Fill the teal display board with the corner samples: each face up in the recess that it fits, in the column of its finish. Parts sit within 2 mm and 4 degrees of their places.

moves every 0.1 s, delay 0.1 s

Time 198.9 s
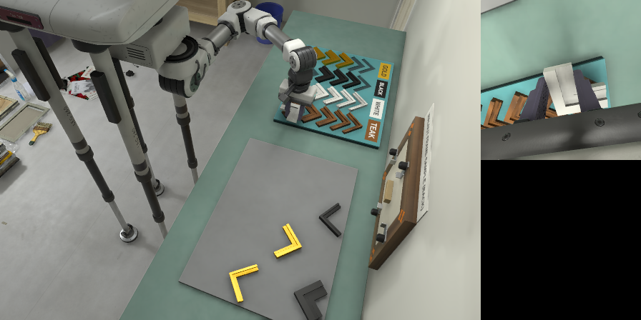C552 R547712463501600500411501546035e502664538

R508500538501521500500
R508500538500521500500
R508501538500521500500e478501509
R508501539500520500500e475487509
R508501539501520500500
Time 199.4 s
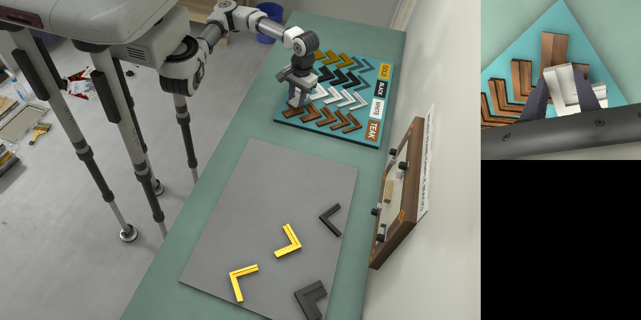C552 R551712482501600500433501574035e490667545

R508502539501520500500
R508504535500518500500
R506507531500515500500
R504509521500509500500
R502510511501504500500
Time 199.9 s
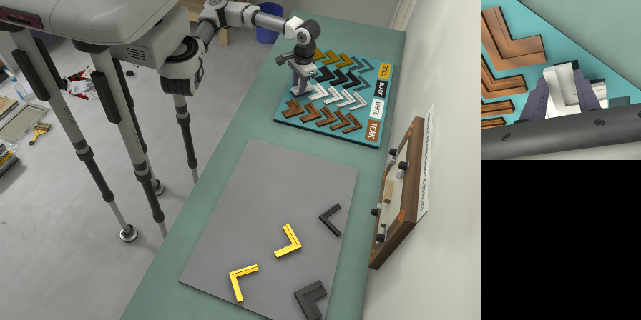C552 R555714500500600499458501591035e481666548

R501507503
hold
hold
hold
R500504499
R500508499500501500500
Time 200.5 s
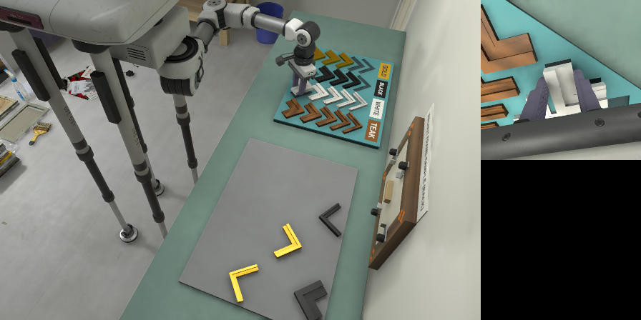C552 R555717501500600500459500591035e480667548

R500509500
R500507500
R500506500
R500505500
R500503500
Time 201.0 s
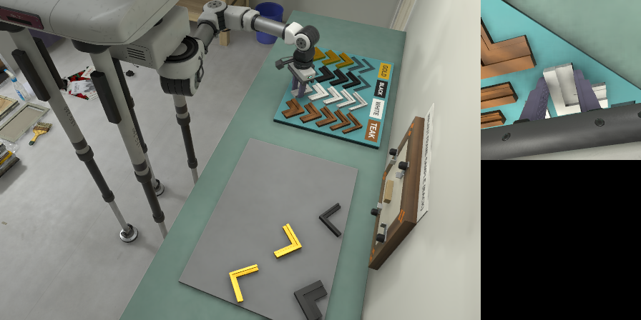C552 R555720501500600500460500592035e480669548

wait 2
R500502500500500500510
R500502500500500500507
hold
R500501500
R500497500
